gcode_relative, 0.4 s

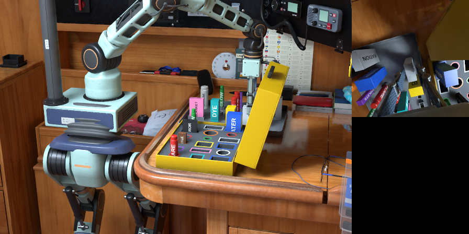R 143 -520 94, 0 0 -100, -100 0 0, 36. Base. Camera -1704 -760 720, 91 26 -34, 27 -96 -1

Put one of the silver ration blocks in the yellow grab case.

G91 G1 X0.0 Y0.0 Z0.0 A0.0 B0.0 C0.0 S20.8
